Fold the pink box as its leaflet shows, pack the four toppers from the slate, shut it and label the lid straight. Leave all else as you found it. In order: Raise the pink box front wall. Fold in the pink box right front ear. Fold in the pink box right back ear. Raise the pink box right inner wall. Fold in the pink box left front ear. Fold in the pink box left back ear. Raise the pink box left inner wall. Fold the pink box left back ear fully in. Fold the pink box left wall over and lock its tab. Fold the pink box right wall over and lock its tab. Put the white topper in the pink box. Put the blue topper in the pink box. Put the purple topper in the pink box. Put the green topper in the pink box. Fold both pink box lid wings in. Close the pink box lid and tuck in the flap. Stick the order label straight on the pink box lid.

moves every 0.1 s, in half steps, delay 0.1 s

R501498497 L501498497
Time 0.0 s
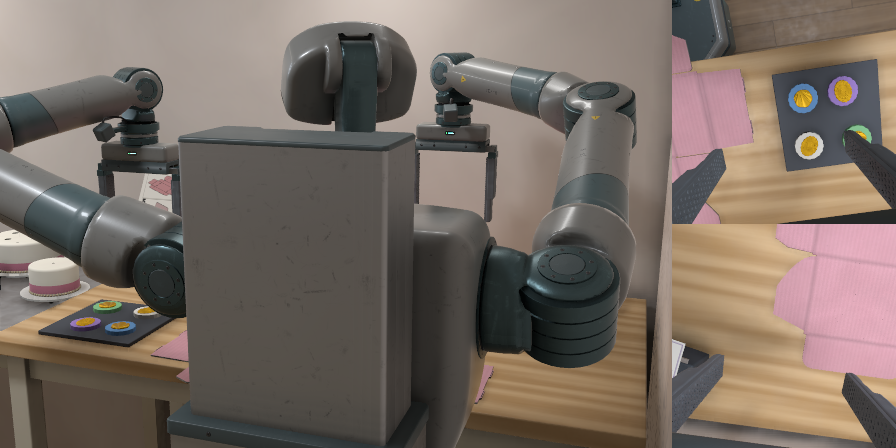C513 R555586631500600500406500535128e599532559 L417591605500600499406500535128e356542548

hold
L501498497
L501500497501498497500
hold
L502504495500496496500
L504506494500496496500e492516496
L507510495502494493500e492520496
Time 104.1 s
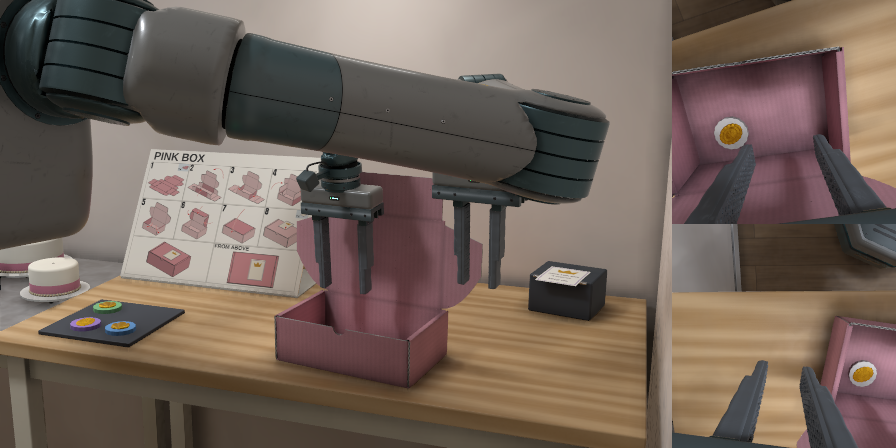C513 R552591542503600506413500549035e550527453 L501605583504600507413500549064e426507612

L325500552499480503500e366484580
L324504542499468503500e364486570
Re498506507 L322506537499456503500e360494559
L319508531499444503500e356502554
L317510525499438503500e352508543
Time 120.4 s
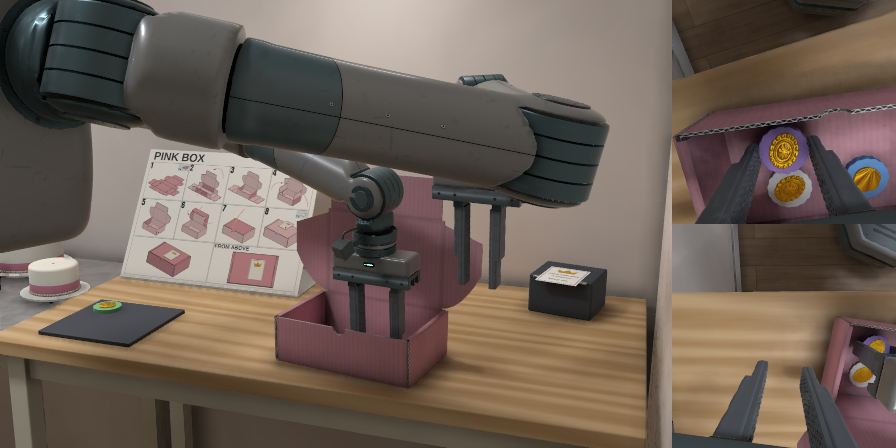C513 R553591542503600506413500549035e550528453 L517628561503600506413500548052e442530591

L497514499
hold
hold
L496488501
L496442501
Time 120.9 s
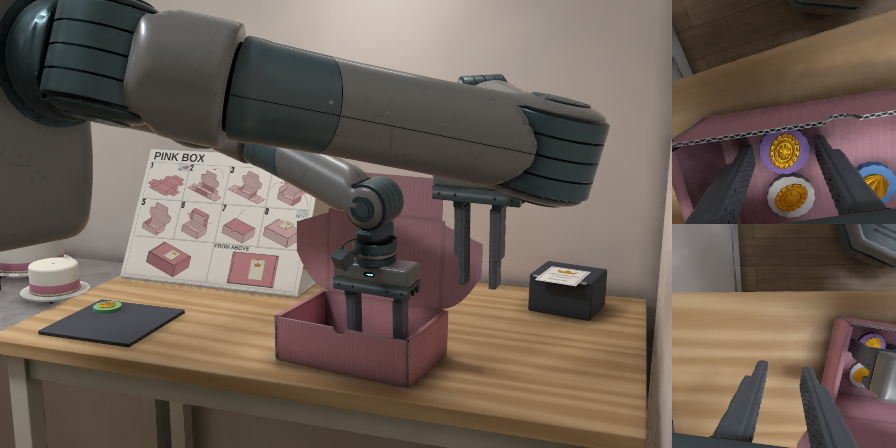C513 R553591542503600506413500549035e550527453 L517631560503600506413500549064e442531590

L491392503
L467364514e476414556
L434370529e454410577
L396408547e430430592
L369448562e406456601
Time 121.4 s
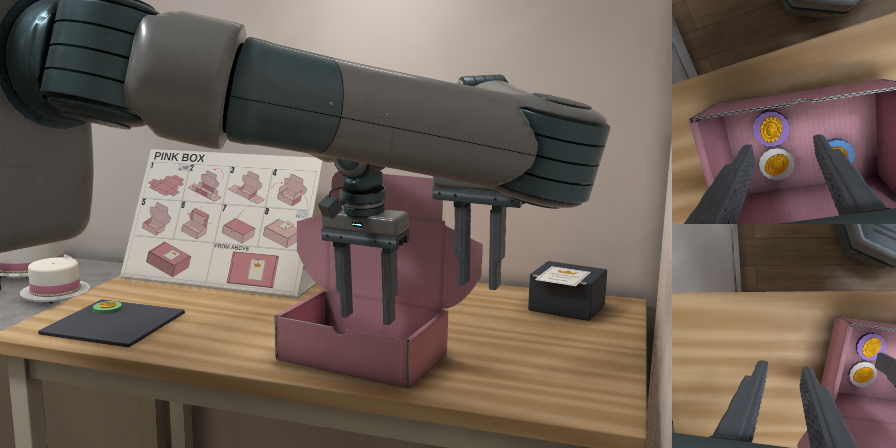C513 R553591542503600506413500549035e550528453 L511609563504600506413501549064e438519598

L351478569e387474604
L346492573501498502500e377484599
L344498573501496502500e372488591
L344500575501492502500e368488581
L345502577499484503500e361494573
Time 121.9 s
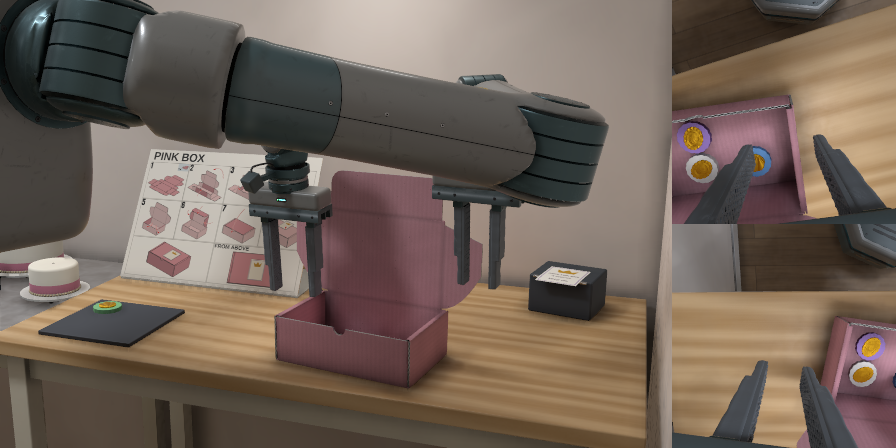C513 R553591542503600506413500549035e550528452 L480604578504600507412501548064e415511620

L348504580499476503500e355496565
L350504584499468503500e348498557
L351506586498464501500e346496545
L351508586498460501500
L353506587500460500500
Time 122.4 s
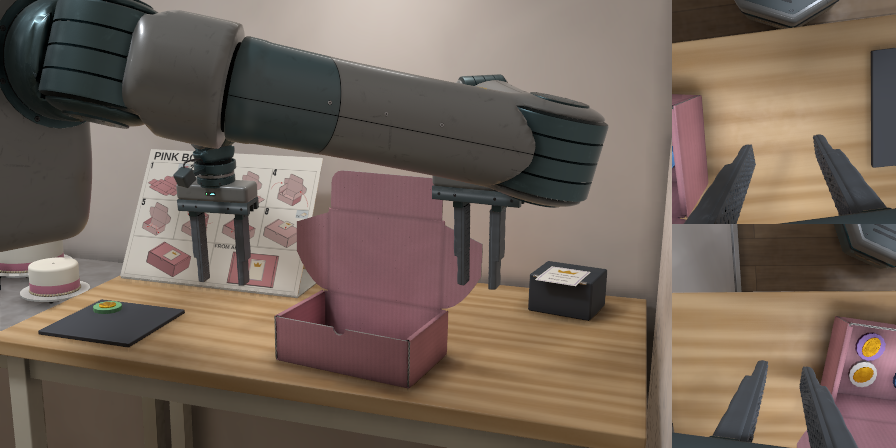C513 R552591542503600506413500549035e550528452 L449606595503600507405501530064e383510633

L355506586501460502500
L354506584501460502500e334500502
L354506584501460502500e335494491
L355506586501460502500e341494480
L357508585501460502500e344496471
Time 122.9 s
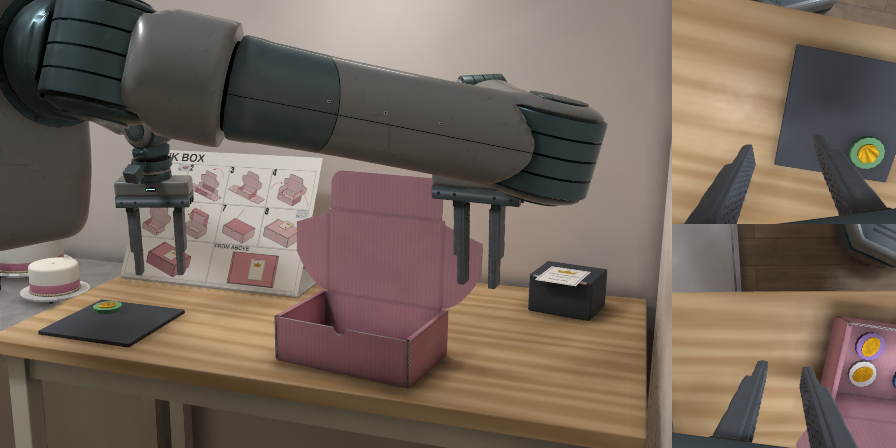C513 R552591542503600506413500549035e550527452 L418607614501600507400501501064e346509636

L362514581500460500500e356500462
L381542570500466500500
L405570555501474502500
L442566532501484502500
hold
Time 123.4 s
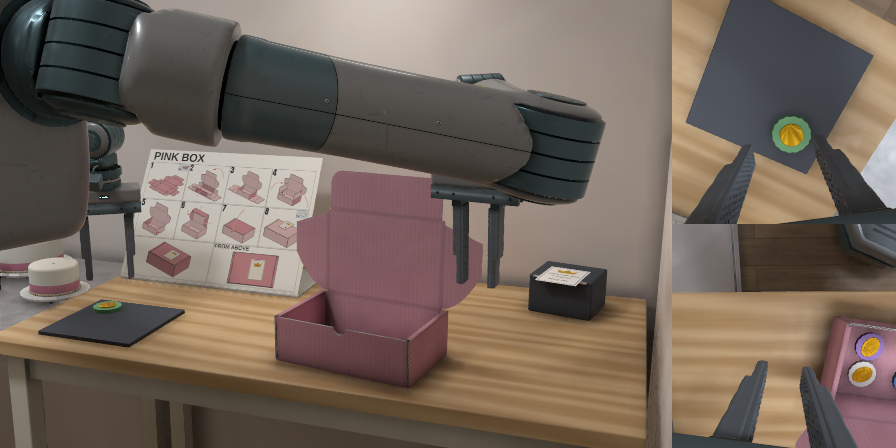C513 R552590542504600506413500549035e550527453 L392615629499600506403500476064e317510629

hold
hold
hold
hold
hold
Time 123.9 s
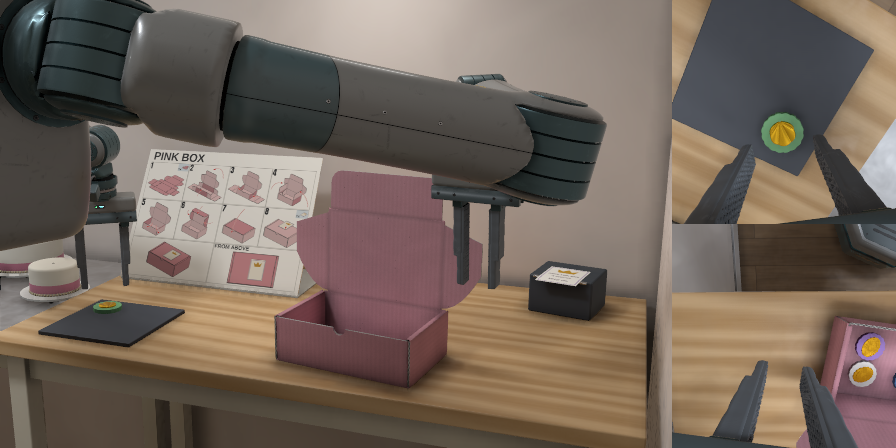C513 R552591542503600506413500549035e550527453 L390618630498600507404500474064e315512628

hold
L503498497
hold
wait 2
L500520496500500500497
L500542496
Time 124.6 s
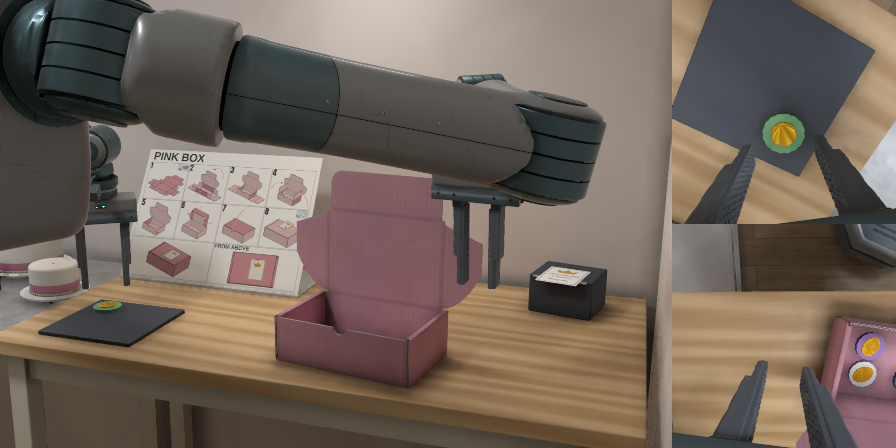C513 R552591542503600506413500549035e550527453 L391618630498600507404500474064e316512628

L500554496500500500497
L501552497
L499538498
L499524498502500499497
L499510496
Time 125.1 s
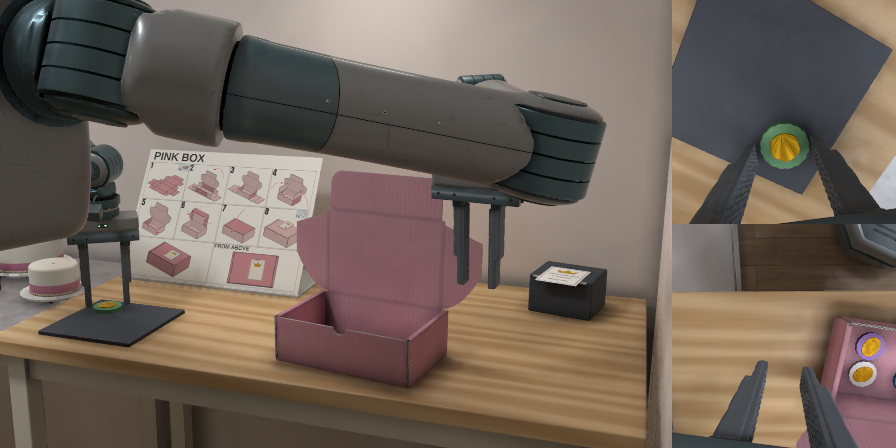C513 R552591542503600506413500549035e550527453 L391628630498600506404500474058e319517629

L499502498500500500497
hold
L499490498500500500497
L501444497e491474499
L506394493500502500500e477456496
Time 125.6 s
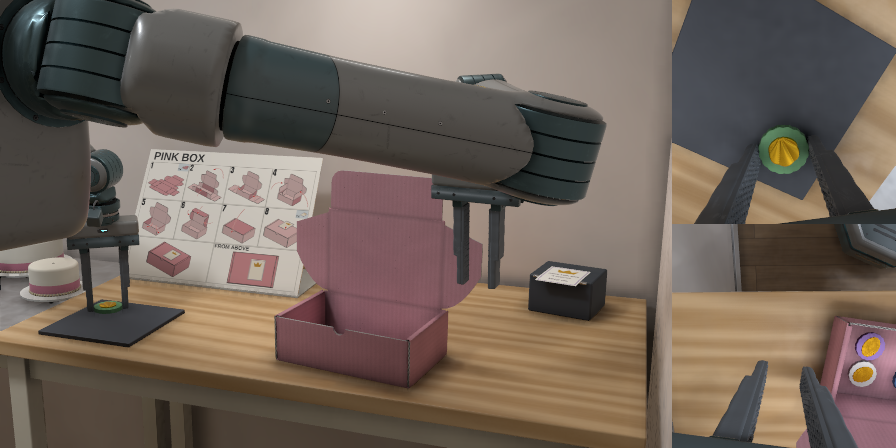C513 R552591542503600506413500549035e550527453 L391629630498600507404500474052e320517629

L532370477500510500500e497450503
L561378458500518500500e535458515
L597416438500528500500e590472530
L623452424500534500500e634486538
L635482415501538502500e661496538
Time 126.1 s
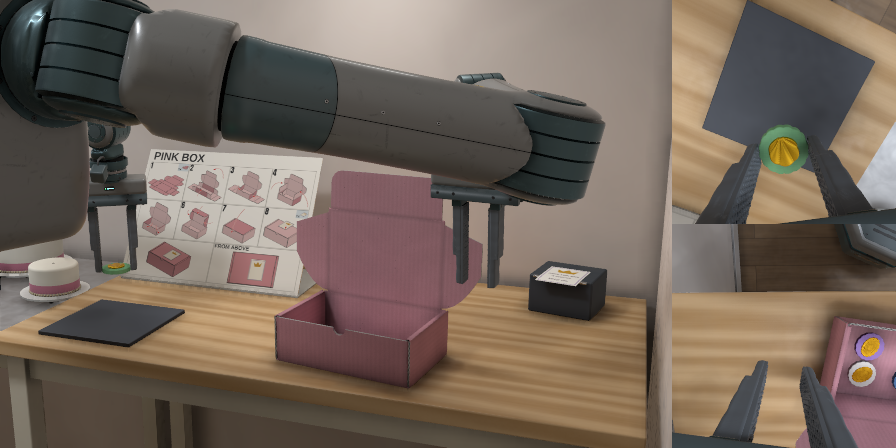C513 R552590542504600506413500549035e550527453 L400607625499600507402501482051e322509631

L640492412500538500500e671504528
L639496410500540500500e677502517
L639496410500540500500
L639496410500540500500
L640494412499540498500
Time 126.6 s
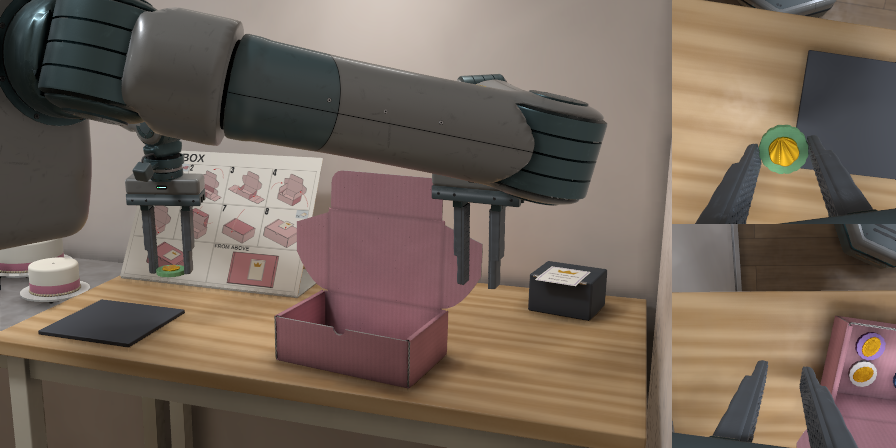C513 R552591542503600506413500549035e550527453 L429605607500600507401499511051e357508637

L640496412499540498500e662504471
L638496412499538498500e662506459
L641496415499536498500e655506451
L642498417499530498500e650510440
L644500423499522498500e643514432
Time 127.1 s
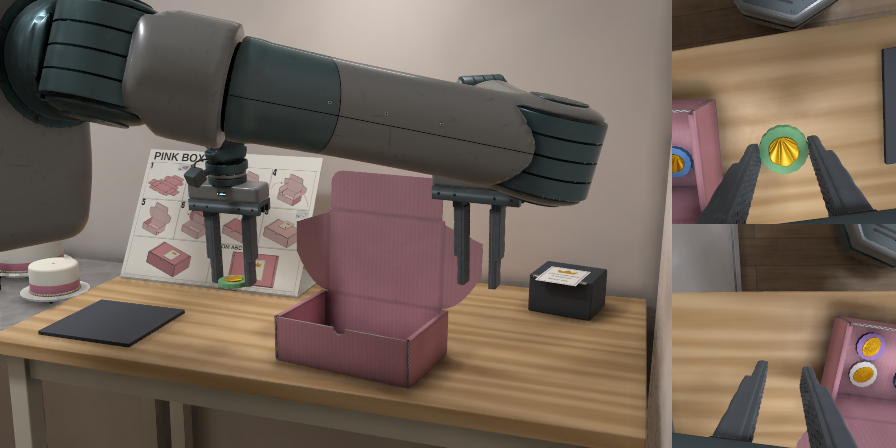C513 R552591542503600506413500549035e550528452 L460605589502600507408499538051e393509630

L645504426499514498500e635514426
L642522434499508498500
L630546443
L592586461
L550616479e545582449
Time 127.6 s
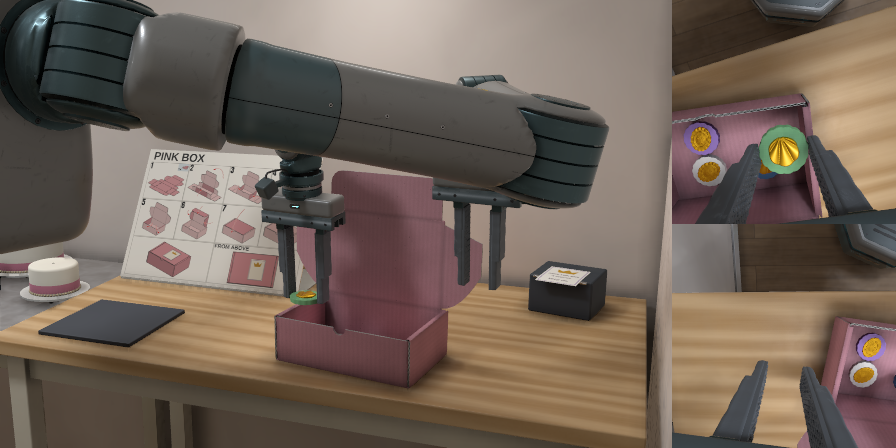C513 R553591542503600506413500549035e550528452 L491608574502600506413499549051e422514615

L515598494
L501556502
hold
hold
hold
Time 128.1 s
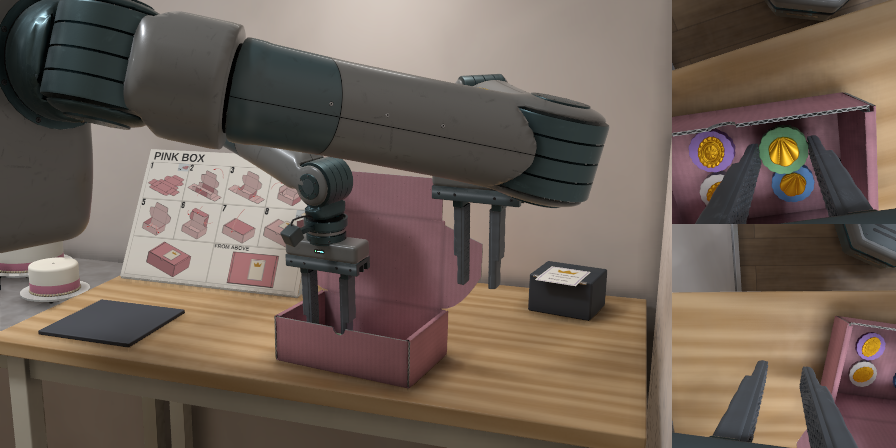C513 R552591542503600506413500549035e550528453 L498624571503600506413500549051e428525608

hold
L496498501
hold
L494498502
L493498503
hold
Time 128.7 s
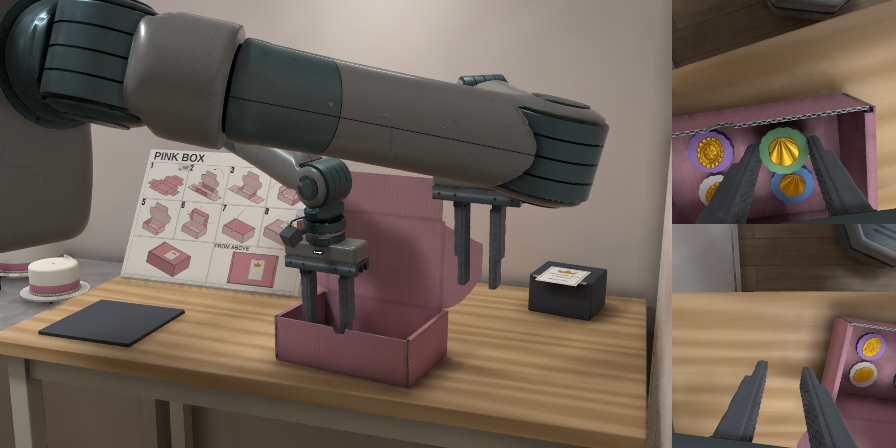C513 R553591542503600506413500549035e550528452 L498624571503600506413500549051e428525608

L496498501
hold
hold
hold
L497514499
L497530499
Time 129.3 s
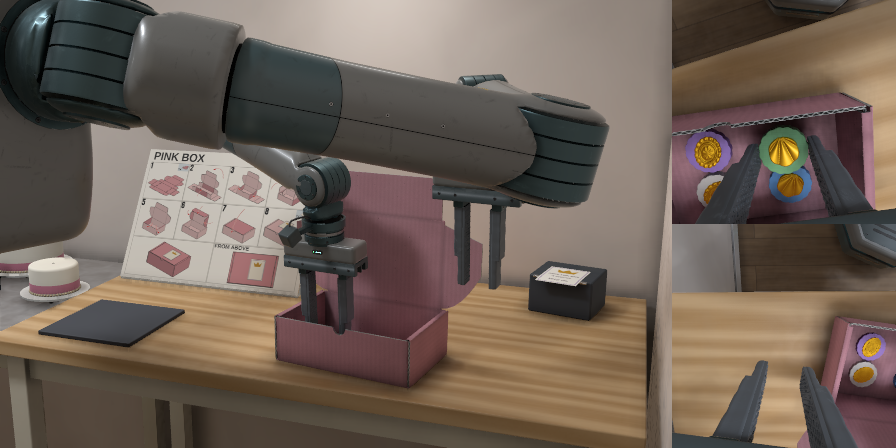C513 R553591542503600506413500549035e550528452 L497625571503600506413500549051e427525608

L497536499
L498526501500500500513
hold
L498504501
hold
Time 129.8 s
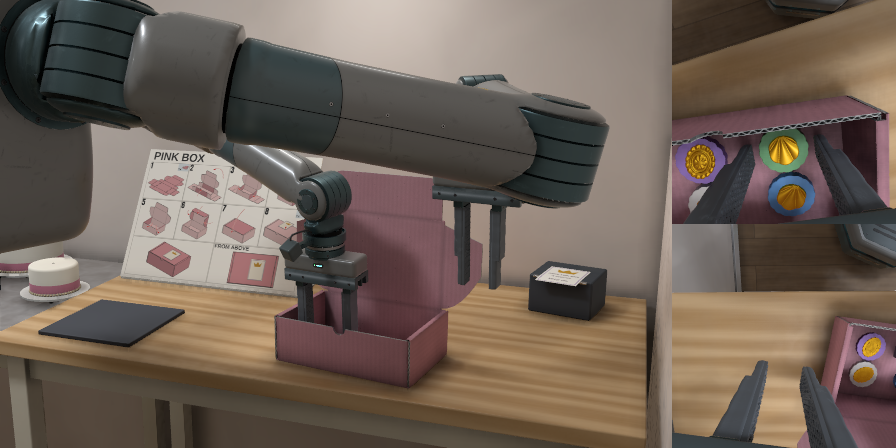C513 R553591542503600506413500549035e550528453 L497630571503600506413500549064e427529607

R496496501500496500500 L497490499
R495486510497476499500 L497444499
R493472522497452497497 L496390501500502500497e498430518
R492462531495434498500 L491350510500510500500e486402531
R490460536495428498500 L482340520501524502500e478396534
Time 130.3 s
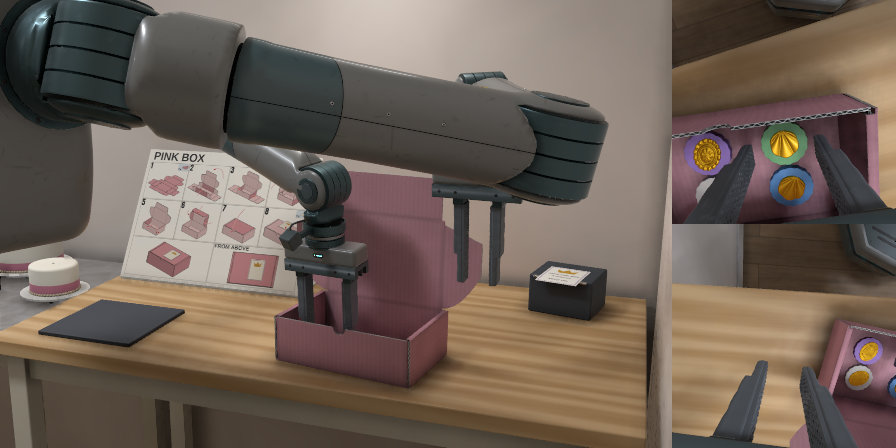C513 R552589543503600506408501538033e550527454 L497623571503600506413500549063e427524609

R490462536495426498500 L466350540500550504497e457402544
R495462538497424497500e497486533 L452366561500572506500e438412551
R496466540497424499500e497476550 L441380577498590507497e421422557
R499468543496424500500 L439394583498598507500e417436552
R501474549495424498500 L448410583498602507497e424452543
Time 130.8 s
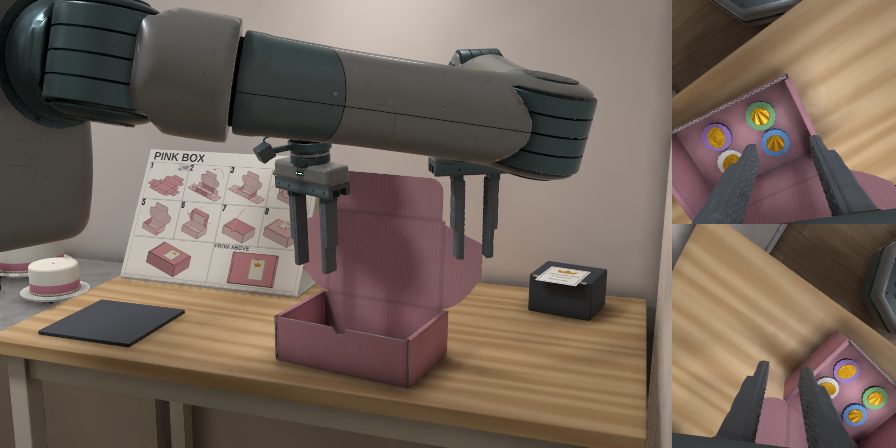C513 R551582551502600504401502484032e550522463 L491592581503600505437498578055e417503619

R506478551497424497500 L461428585498602507500e439466531
R510484554497426499500 L480450584498602507497e458482520
R515486556497426499500 L495466585500602506500
R516490560496424500500 L508480585500604504497
R515492558496428500500 L513486581497598503500
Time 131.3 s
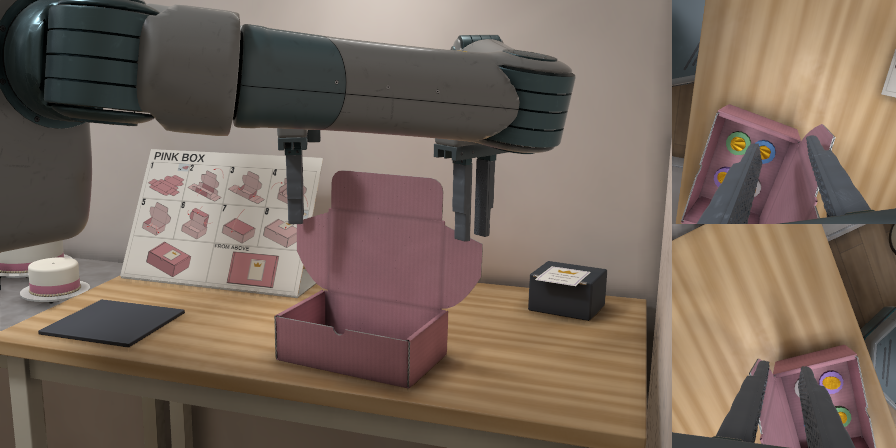C513 R553577562500600502424501435032e548517476 L484578599501600501507499600049e403496626

R509494541497448499500 L508494557499570503497
hold
L498498507502512499497
L499496498
L499496498500500500497
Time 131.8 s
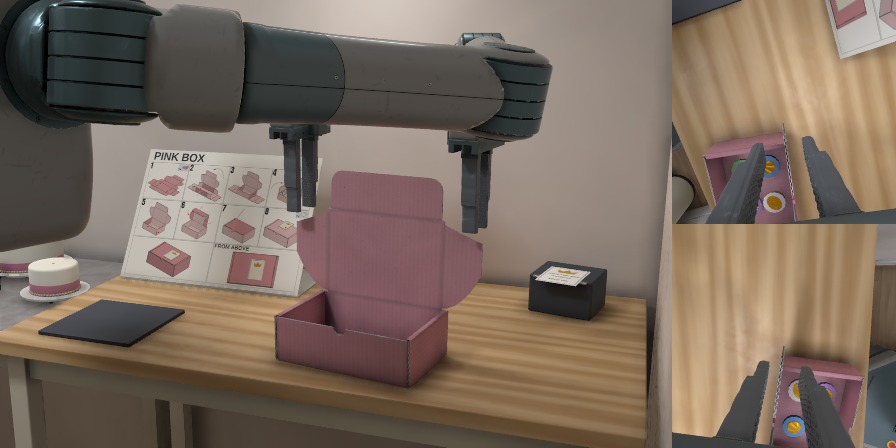C513 R555577570500600499451499413032e545516486 L485577610500600500550500586040e402498626

L499498498500500500500
R498498501 L498500501500500500497
hold
L497498499500500500497
R497496499 L499498496
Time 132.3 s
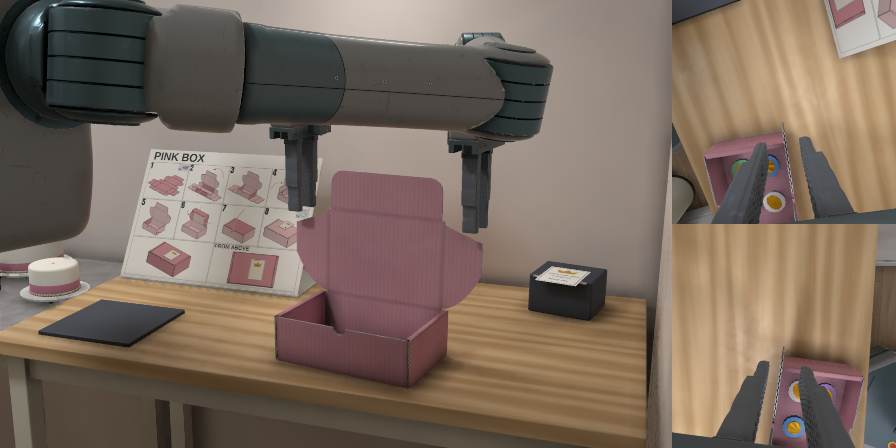C513 R555577570500600500451500413032e545516486 L486577610500600500550500586034e402498626

R497496499
hold
hold
hold
R497516497 L497518497500498500500
R497534497 L496536495e506516498
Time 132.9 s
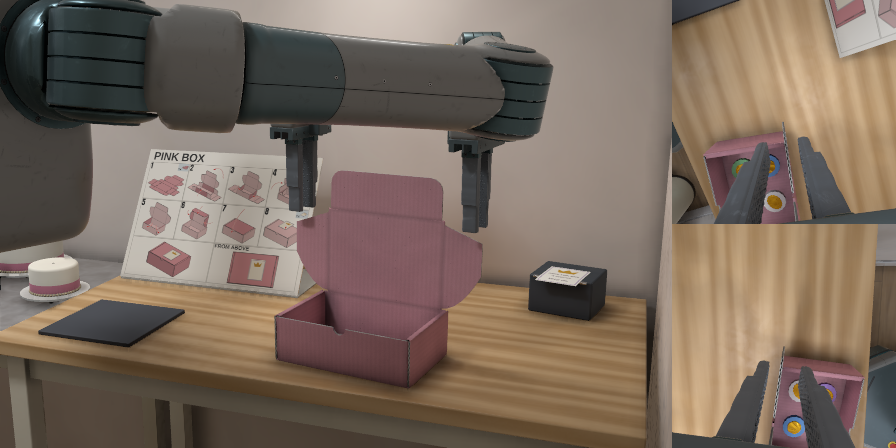C513 R555577570500600500451500413032e545516486 L486577610500600500550500586031e403498626

R496550495 L496550495500498500500e507524497
R497550497501500502493e495526504 L499550496502498499493e509528497
R497536497 L497534499
R497516499500500500493 L497516499
L497504499500500500493
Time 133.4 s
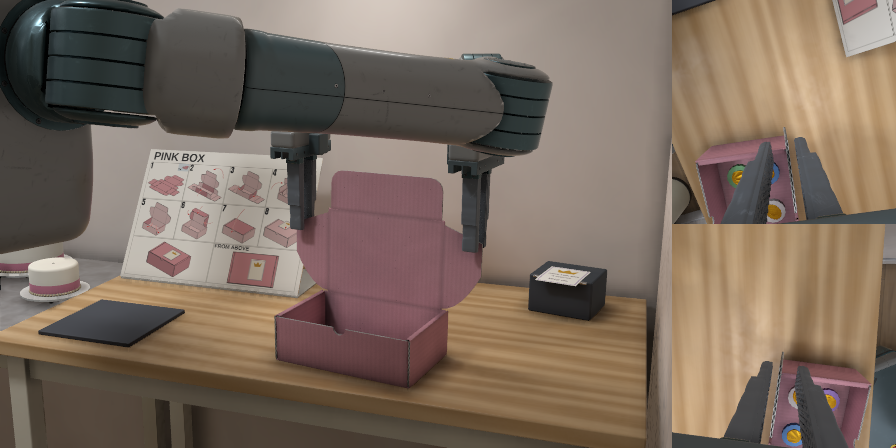C513 R555585570500600500451500413025e545520485 L486586609500600500549500587024e403502626

R497498499500500500493
L497498499500500500493
R499498498500500500496
L497498499500500500497
R497498499502500499497
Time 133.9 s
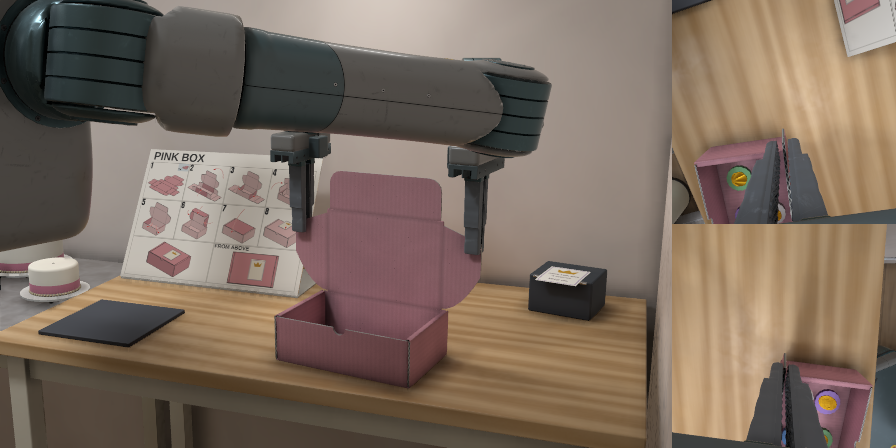C513 R555586570500600500451500413005e545520485 L486586609500600500549500587010e403502626

L497498499500500500497
hold
hold
R497496497500504500500 L499498496499494498500
R486496486500534500504 L492498484499466498500
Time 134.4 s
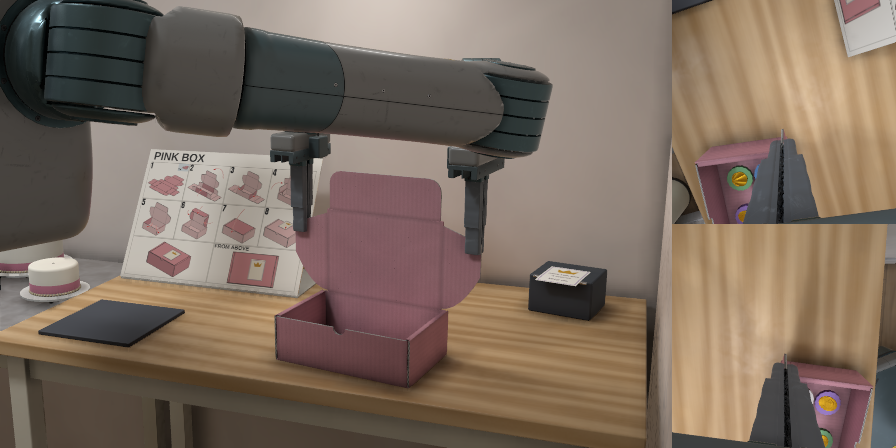C513 R555586570500600500451500413002e545520485 L485586609500600500549500587002e403502626

R475496473500568500500 L488498468499432498504
R461498465500598500500 L488498451499402498500e509498497
R453498464501614502500 L491498441499386498500e514494493
R445500472501620502500 L500498438499380498500e527492486
R441502479499622503500e501522491 L509502437499378498500
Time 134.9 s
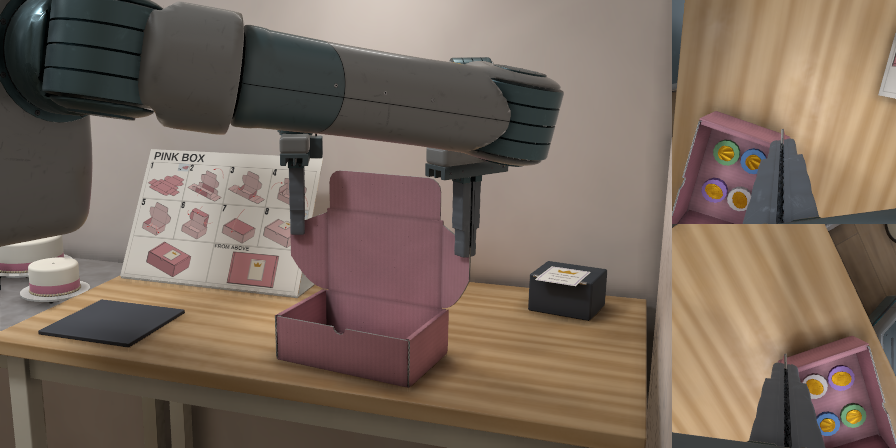C513 R550586564501600501411501454002e547522479 L484586601500600501494499600002e403501626

R439500491499624503500 L520500444499376498500
R438498500501626502500 L529500446499374498500
R439502503504616500500 L529504453502384495500
R448508498514590497500 L520508456510410488500
R458518484525558493500 L504518458521442482500
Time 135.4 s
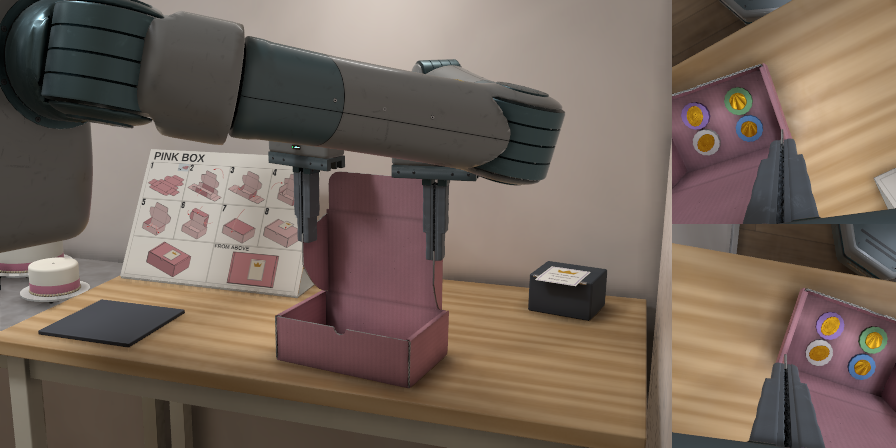C513 R538587563502600502408501540002e546526477 L489587591501600502418499558002e411500622

R464532466537530484500 L487532454534470477500
R465546453544512479500 L475548450541488474500
R468560450545504477500 L470562449543496473500
R472570453541500478500 L470572454542500476500
R476578460537500480500e483560397 L475580460538500477500e564558453
